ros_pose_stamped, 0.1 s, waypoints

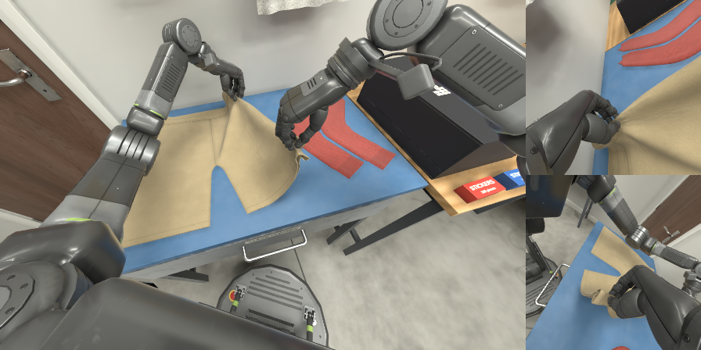R 407 28 331, 0 -1 -100, -32 95 0, 0, tips 14 46 122, 16 59 126, 3 55 125, -13 51 122, -27 52 109. L 666 276 241, 0 0 -100, -78 63 0, 0, tips 17 -45 122, 22 -60 126, 4 -58 125, -12 -54 122, -27 -54 109. Base. Head 15 48. Camera 144 22 603, 52 17 -83, 26 -97 -4
right_pose: {position: {x: 0.4065, y: 0.0277, z: 0.3307}, orientation: {x: 0.163, y: -0.987, z: 0.003, w: 0.002}}
right_gripper: {position: 0.0000}
right_thumb: {thumb_x: 0.0144, thumb_y: 0.0455, thumb_z: 0.1218}
right_index: {index_x: 0.0165, index_y: 0.0590, index_z: 0.1259}
right_middle: {middle_x: 0.0032, middle_y: 0.0552, middle_z: 0.1250}
right_ring: {ring_x: -0.0129, ring_y: 0.0507, ring_z: 0.1222}
right_little: {little_x: -0.0274, little_y: 0.0523, little_z: 0.1091}
left_pose: {position: {x: 0.6655, y: 0.2759, z: 0.2413}, orientation: {x: 0.432, y: -0.902, z: 0.000, w: 0.001}}
left_gripper: {position: 0.0000}
left_thumb: {thumb_x: 0.0172, thumb_y: -0.0450, thumb_z: 0.1216}
left_index: {index_x: 0.0223, index_y: -0.0602, index_z: 0.1258}
left_middle: {middle_x: 0.0039, middle_y: -0.0578, middle_z: 0.1250}
left_ring: {ring_x: -0.0123, ring_y: -0.0536, ring_z: 0.1220}
left_little: {little_x: -0.0275, little_y: -0.0544, little_z: 0.1094}
base: {forward: 0.0000, left: 0.0000, turn_left: 0.000}
head: {pan: 0.262, tilt: 0.838}

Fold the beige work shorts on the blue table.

right_pose: {position: {x: 0.3994, y: 0.0497, z: 0.3595}, orientation: {x: 0.170, y: -0.985, z: 0.001, w: 0.001}}
right_thumb: {thumb_x: 0.0188, thumb_y: 0.0703, thumb_z: 0.1086}
right_index: {index_x: 0.0197, index_y: 0.0382, index_z: 0.1176}
right_middle: {middle_x: 0.0042, middle_y: 0.0473, middle_z: 0.1210}
right_ring: {ring_x: -0.0126, ring_y: 0.0507, ring_z: 0.1214}
right_little: {little_x: -0.0272, little_y: 0.0532, little_z: 0.1091}
left_pose: {position: {x: 0.6635, y: 0.2901, z: 0.2511}, orientation: {x: 0.438, y: -0.899, z: 0.000, w: 0.002}}
left_thumb: {thumb_x: 0.0189, thumb_y: -0.0691, thumb_z: 0.1085}
left_index: {index_x: 0.0201, index_y: -0.0403, index_z: 0.1177}
left_middle: {middle_x: 0.0044, middle_y: -0.0488, middle_z: 0.1208}
left_ring: {ring_x: -0.0123, ring_y: -0.0531, ring_z: 0.1218}
base: {forward: 0.0000, left: 0.0000, turn_left: -0.001}
head: {pan: 0.257, tilt: 0.832}
